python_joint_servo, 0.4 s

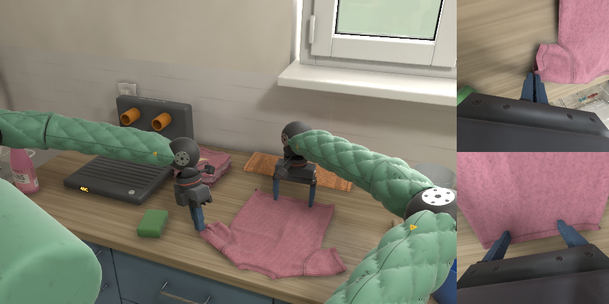R joints 104 27 -107 79 -76 82 -134, 918 -105 20, 0 0 -100, -5 100 0, 95. L joints 112 42 -111 112 -66 68 37, 689 93 25, -11 -23 -97, -42 -87 26, 3. Torso joints 511. Camera -114 -372 744, 80 37 -47, 41 -91 -2
right.servo_j([1.820, 0.473, -1.866, 1.382, -1.324, 1.435, -2.337])
right.gripper.move(0.095)
left.servo_j([1.956, 0.725, -1.946, 1.962, -1.144, 1.195, 0.649])
left.gripper.move(0.003)
torso.move(0.511)

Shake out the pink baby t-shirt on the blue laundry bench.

right.servo_j([1.850, 0.443, -1.852, 1.367, -1.303, 1.465, -2.282])
right.gripper.move(0.076)
left.servo_j([1.957, 0.725, -1.946, 1.963, -1.144, 1.195, 0.650])
left.gripper.move(0.005)
